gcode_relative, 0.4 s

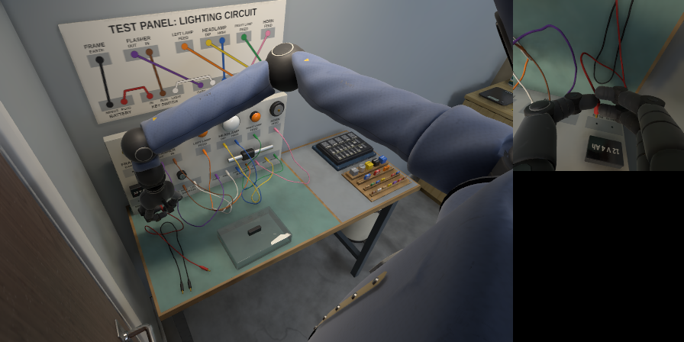R 816 82 106, 27 -8 -96, -1 100 -8, 0, tips 0 -13 159, 15 4 161, -15 11 160. Base. Camera 110 247 912, 57 -47 -68, -62 -79 3

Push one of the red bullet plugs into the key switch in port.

G91 G1 X42.1 Y-37.1 Z-29.8 A-10.9 B-6.3 C-8.7 S0.0
M100 (thumb) 0.0 1.0 -1.0
M100 (index) 0.0 -1.1 -0.5
M100 (middle) 0.0 -1.9 -1.7
